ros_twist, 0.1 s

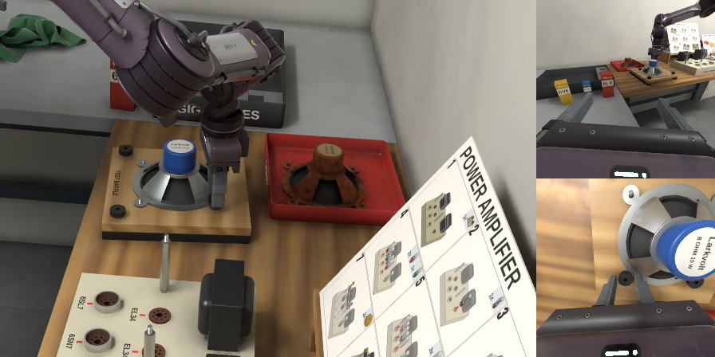R 436 -290 61, 0 0 -100, 57 82 0, 31. L 408 350 162, 38 -91 -15, -93 -37 -8, 110. Base. Camera -425 -1094 840, 66 53 -53, 67 -73 10

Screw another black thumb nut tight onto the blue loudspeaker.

right_twist: {linear: {x: 0.000, y: 0.000, z: 0.000}, angular: {x: 0.00, y: 0.00, z: 2.15}}
right_gripper: {position: 0.031}
left_twist: {linear: {x: 0.000, y: 0.000, z: 0.000}, angular: {x: 0.00, y: 0.00, z: 0.00}}
left_gripper: {position: 0.110}
cmd_vel: {linear: {x: 0.000, y: 0.000}, angular: {z: 0.00}}
